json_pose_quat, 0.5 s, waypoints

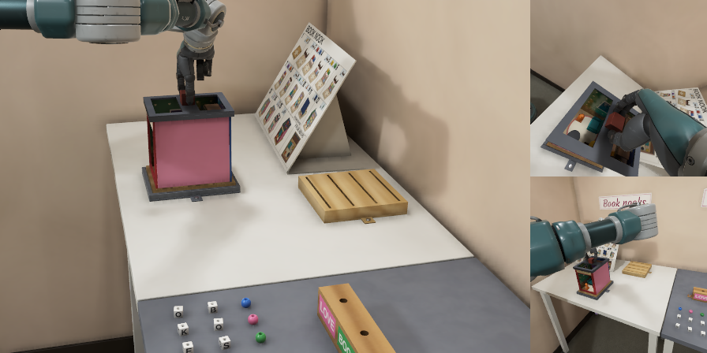R 518 107 1006, -2 0 -100, -10 99 0, 32, tips 15 24 124, 24 71 125, 7 72 125, -10 42 56, -22 41 51. Base. Camera 487 -1380 1462, 12 91 -40, 99 -13 1
{"arm": {"position": [0.518, 0.107, 1.006], "rotation": [0.009, 0.052, -0.999, 0.000], "gripper": 0.032, "thumb": [0.015, 0.024, 0.124], "index": [0.024, 0.071, 0.125], "middle": [0.007, 0.072, 0.125], "ring": [-0.010, 0.042, 0.056], "little": [-0.022, 0.041, 0.051]}, "base": [0.000, 0.000, 0.000]}

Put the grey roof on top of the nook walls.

{"arm": {"position": [0.518, 0.108, 1.025], "gripper": 0.043, "thumb": [0.015, 0.017, 0.124], "index": [0.023, 0.077, 0.125], "middle": [0.006, 0.077, 0.125], "ring": [-0.010, 0.041, 0.064], "little": [-0.021, 0.040, 0.057]}}
